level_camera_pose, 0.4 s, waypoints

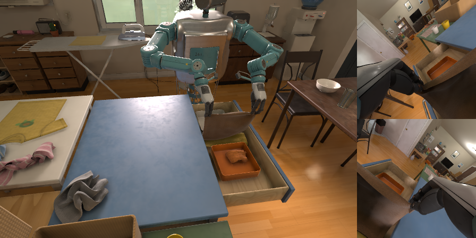R 144 548 718, 8 99 -12, 14 -13 -98, 0, tips 14 40 124, 22 51 126, 3 49 124. L 371 548 739, -5 99 -14, -14 13 98, 0, tips 12 -40 125, 21 -47 124, 4 -49 126. Base. Camera 785, 0 63 78, 100 -1 0
R536637429508599488514487402000t500500500i500500500m500500500 L593637435495599486486513598000t500500500i500500500m500500500 B500500500

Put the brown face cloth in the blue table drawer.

R537646421508599494514493401000t507537479i496473485m502489493 L594646426494600492486507599000t509460478i496525485m502515491
